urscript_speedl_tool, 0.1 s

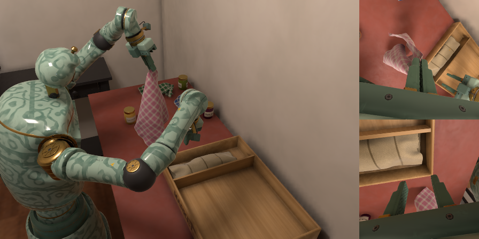R -3 720 817, -21 97 15, -86 -11 -51, 42. L -112 529 1048, 37 93 4, 72 -26 -64, 2. Base. Camera 906, 0 60 80, 100 1 0

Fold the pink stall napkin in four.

speedl(in_tool([-0.016, -0.016, 0.009, -0.09, -0.16, -0.11]), a=5) # right
rq_move(157) # right
speedl(in_tool([-0.008, -0.005, -0.003, -0.03, -0.06, 0.69]), a=5) # left
rq_move(248) # left
set_base([0.000, 0.000, 0.00])
